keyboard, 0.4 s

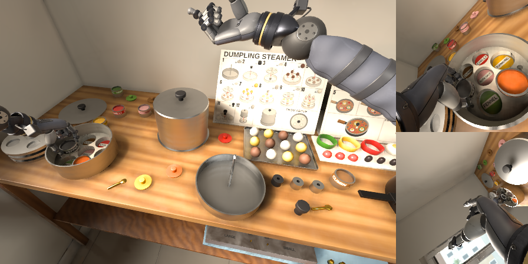R 13 41 473, -74 -65 17, -46 68 57, 72, tips 15 -12 123, 15 105 124, 7 43 75, -10 40 66, -22 39 60. L -464 470 441, -1 100 0, -35 -1 -94, 32, tips 16 -14 124, 16 -77 125, 6 -45 62, -10 -43 56, -22 -42 51. Base. Head 8 43. Camera 1373, 0 68 74, 100 0 0

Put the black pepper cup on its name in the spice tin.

R> d73 r30 w25 k25 e1 j42 L> x15
